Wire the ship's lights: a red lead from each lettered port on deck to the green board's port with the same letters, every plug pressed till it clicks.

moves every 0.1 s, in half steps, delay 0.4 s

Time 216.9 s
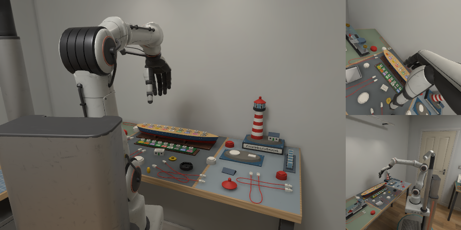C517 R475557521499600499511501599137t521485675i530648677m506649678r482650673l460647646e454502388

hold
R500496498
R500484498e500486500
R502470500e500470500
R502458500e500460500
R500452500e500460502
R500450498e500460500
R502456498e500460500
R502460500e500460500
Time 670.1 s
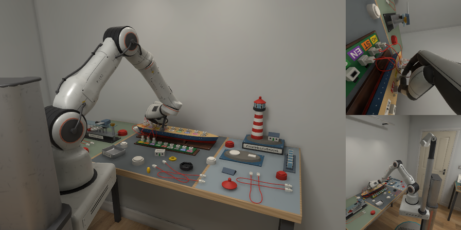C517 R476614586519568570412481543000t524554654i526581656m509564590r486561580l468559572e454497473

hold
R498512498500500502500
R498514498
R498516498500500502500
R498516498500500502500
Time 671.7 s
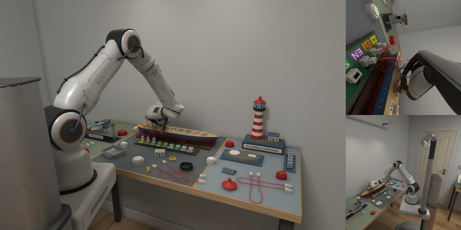C517 R476614586516567572413475542000t523554653i526581656m509564590r486561580l468559572e456499473

R498510498i505477486
R498502498t504517491i503483490m500499503r500499502l501499502
Rt503504497i501495497m500499508r500498504l501498504
R498502498t502494501i500504501m500498511r500497512l501497510
Rt501493501i499506501m500499507r500497510
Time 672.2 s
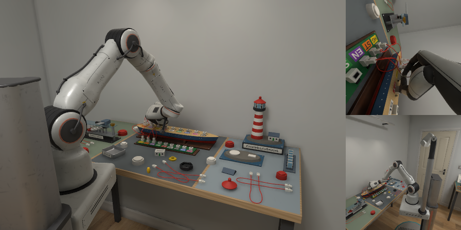C517 R476614586517568572413477543000t523554653i526581656m509564590r486561580l468559572e455499473

R498500498500500498500t501493502i499506502m500500503
R496492498497500492500t501495502i499505502m500500503r500500503l501500502
R494482500495500486500t501496501i499505501m500500503r500500502l501500502
R492474501493502485500t500499500m500500503l501499502
R494472498493502487500t500501499i500501500m500501503
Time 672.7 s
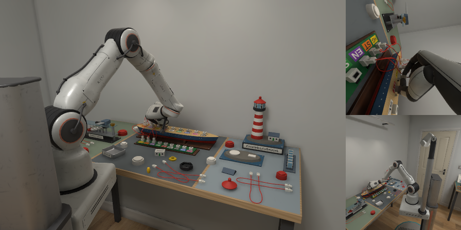C517 R477614586517568571413477543002t524549654i526584656m509561600r486557591l469556582e455498473

R498482498497500490500i500499500
R500494498500500496500t500502500i500498500
hold
Ri500498500
hold
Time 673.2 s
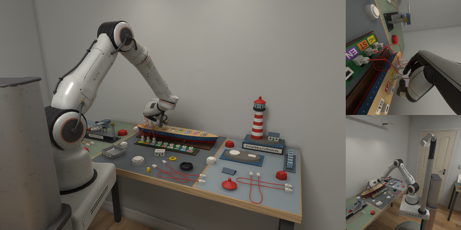C517 R476609586525569568411489544009t525546655i525589657m509562605r486557594l470555585e450493470

hold
R502498498t500504500i501494500
R504500498
Rt500504500i501494500
Rt500503500i501494500
Rt500503500i501494500
Rt499504500i500494500
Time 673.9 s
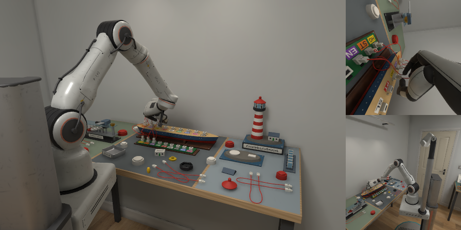C517 R476609586526569568411490544005t525548655i525585657m509562605r486557594l470555585e449492470

R498500500t500502498i500496497l500500499
R498504500t501511494i502488493m500500497r500500497l500501497
R496506498t503518491i504482489m500499495r500500496l501500496
R494506496t503521490i504480488r500500496l501501496
R496510496m500500495r500500496l501501496
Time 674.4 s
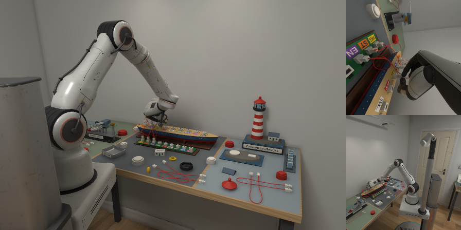C517 R477610586526569568411490544000t524552656i526577658m509562605r486557594l470555585e450492470

R498512496m500500495r500500496l501501496
R498514496m500500496r500501496l501501497
R500514496m500500496r500501496l500501497
Rm500500496r500501496l500501497
Rm500500496r499501496l500501497
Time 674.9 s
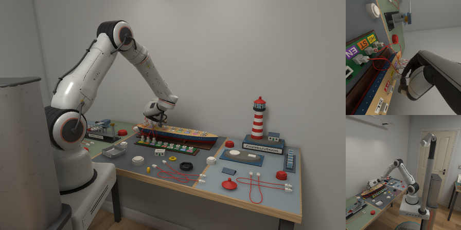C517 R476610586526568568411490544000t523553655i526577658m509562600r486557589l470556580e449493470

Rm500501496l500501497
Rr499502498
hold
R500512496m500501499r500502499l500501499
R498514498
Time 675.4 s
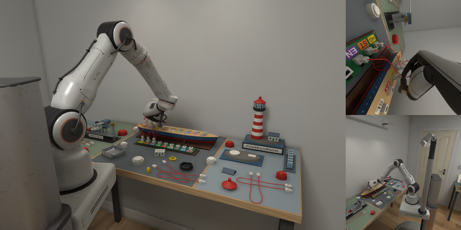C517 R476610586526568568411490544000t522553655i526578658m509562592r486558582l470558574e450493470

R498516498
R500518496
R500520496
R500522496
hold
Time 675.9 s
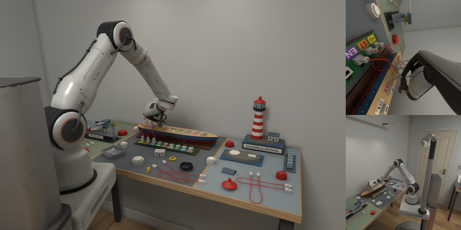C517 R476610587526568568411490544000t522553655i526577658m509564589r486560580l469560572e449493471

hold
hold
R500520496
R500520498
R500522498
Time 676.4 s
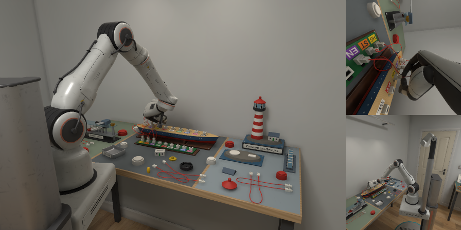C517 R476611587526568568411490544000t522553655i526577658m509564589r486561580l469560572e450493471

hold
hold
R498524498
hold
R498526498
hold
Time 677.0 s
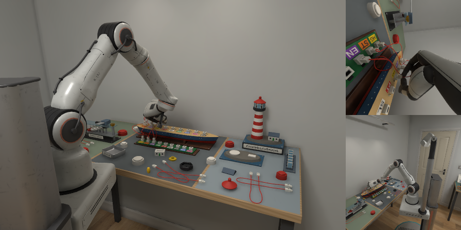C517 R476611587526568568411490544000t522553655i526577658m509564589r486561580l469560572e450494471

R498528498
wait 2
R498514498t505517491i503482489m500500501l501499501
R498504498t504508495i501492494m500499507r500500504l501498505
R498502498t503498499i499505498m499498512r500497512l501497509
Rt502495500i498509499m499501511r500498508l501498507
Rt503494500i499510500m500500504l500499503
Rt502495501i499507501m500500503r500500503l500500502
R500496496500500500500t501498500i499505501m500500503l500500502
R500492496t499500500m500500503r500500503l501500502
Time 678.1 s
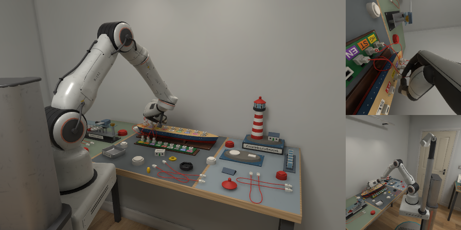C517 R476611587526569568411490544000t522552654i526578656m509562596r486559585l469557577e450493471

R500490496498500500500t499501500m500500502r500499502l501500502
R500492496
Rl500499502
Ri500498500
R500498498i500497500
